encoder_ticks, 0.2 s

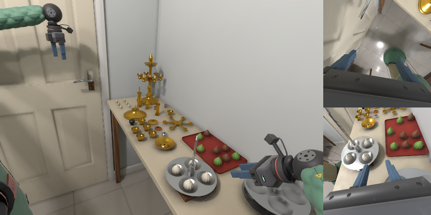R joints 115 81 -112 106 -41 66 -66, 684 -436 110, 12 76 -64, 99 -15 0, 46. L joints 13 116 11 111 124 -102 24, 512 557 358, 0 0 -100, 0 -100 0, 110. Torso joints 494. Base. Camera 161 -530 521, 69 60 -40, 68 -73 6
3354,2966,774,3258,1580,2794,1299,46,2197,3373,2173,3305,3455,888,2318,110,494,0,0,2048

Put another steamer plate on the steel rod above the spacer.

3343,2964,789,3193,1581,2812,1292,46,2197,3373,2173,3305,3455,887,2318,110,494,0,0,2048
